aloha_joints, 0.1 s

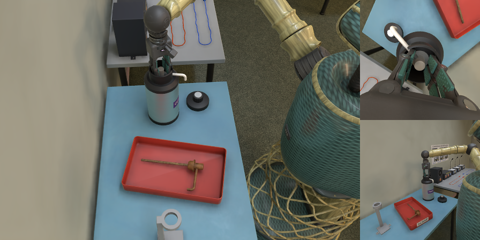R joints 134 49 60 109 118 87 -64, 666 -236 279, -1 -1 -100, 90 43 -1, 33. Torso joints 452. Camera 631 687 1198, -2 -59 -81, -100 4 0
[2.335, 0.854, 1.055, 1.902, 2.055, 1.525, -1.112, 0.30, 0.452]

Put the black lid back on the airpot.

[2.339, 0.853, 1.057, 1.900, 2.059, 1.529, -1.112, 0.30, 0.453]
